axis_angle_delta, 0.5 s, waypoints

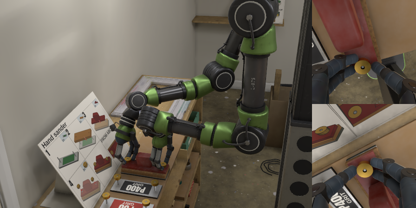R 521 129 923, 0 0 -100, -38 -93 0, 22, tips 0 -20 144, 12 19 146, -12 20 146. L 378 124 924, 0 0 -100, -38 -92 0, 23, tips 0 21 145, 12 -18 146, -12 -21 147. Base. Camera 36 1272 1781, 27 -85 -45, -96 -29 -3

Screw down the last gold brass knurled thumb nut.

right position: -0.1 0.0 0.0; rotation: 0.00 0.00 1.00 64.3; gripper: 1.6; thumb: 0.0 0.4 -0.1; index: 0.0 -0.3 -0.1; middle: 0.0 -0.4 -0.1
left position: 0.2 0.1 0.0; rotation: 0.00 0.00 1.00 64.0; gripper: 2.2; thumb: 0.0 -0.1 0.1; index: 0.0 0.2 0.1; middle: 0.0 0.3 0.0
base: 0.0 0.0 0.0
